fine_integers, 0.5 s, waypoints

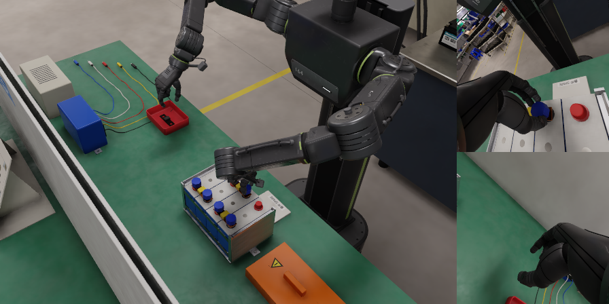R 467 -286 216, 0 0 -100, 100 1 0, 22, tips 12 15 105, 13 63 105, 5 36 62, -8 34 55, -18 33 50. L 460 102 159, 1 2 -100, 86 51 2, 23, tips 13 -20 105, 21 -55 106, 6 -56 105, -9 -36 47, -18 -35 43. Base. Camera 959 684 1055, -42 -57 -71, -80 60 0
46675,-28563,21621,-22069,-22356,-28,2222,1239,1507,10455,1254,6345,10496,544,3633,6207,-824,3354,5549,-1801,3316,5014,45991,10150,15856,-15479,-27317,-314,2343,1334,-1976,10465,2070,-5518,10553,586,-5642,10476,-889,-3555,4721,-1836,-3503,4296,0,0,0

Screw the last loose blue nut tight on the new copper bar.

46661,-28536,21643,-22068,-22430,49,2304,1248,1545,10454,1249,6347,10493,543,3635,6219,-826,3355,5550,-1747,3319,4950,46034,10164,16148,2964,-31241,-172,3202,1325,-1699,10465,2030,-6167,10554,586,-6062,10475,-886,-3447,5185,-1738,-3282,4645,46,-24,3
